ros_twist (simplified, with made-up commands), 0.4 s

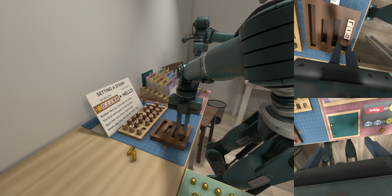R 331 -118 232, 0 0 -100, 0 -100 0, 110. L 331 248 69, 1 0 -100, -100 10 -1, 15. Base. Camera 281 717 387, 35 -84 -40, -92 -38 -1

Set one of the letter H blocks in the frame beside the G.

right_twist: {linear: {x: 0.000, y: 0.000, z: 0.000}, angular: {x: 0.00, y: 0.00, z: 0.00}}
right_gripper: {position: 0.110}
left_twist: {linear: {x: -0.010, y: -0.003, z: -0.013}, angular: {x: 0.00, y: 0.00, z: 0.00}}
left_gripper: {position: 0.000}
cmd_vel: {linear: {x: 0.000, y: 0.000}, angular: {z: 0.000}}
